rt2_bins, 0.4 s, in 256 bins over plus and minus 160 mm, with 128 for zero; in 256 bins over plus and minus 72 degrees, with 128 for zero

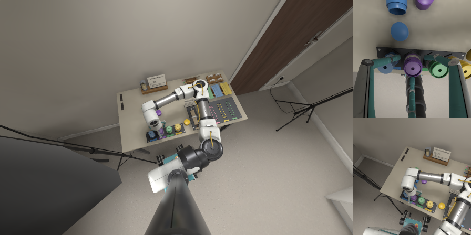R 330 -6 69, -3 -3 -100, -58 -81 4, 78, tips 0 -45 200, 39 23 199, -39 23 199. Camera 48 -29 1016, 33 -15 -93, -42 -91 0

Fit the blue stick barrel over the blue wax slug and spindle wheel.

0 128 128 159 127 131 142 142 128 128 128 128 128 128 128 128 128
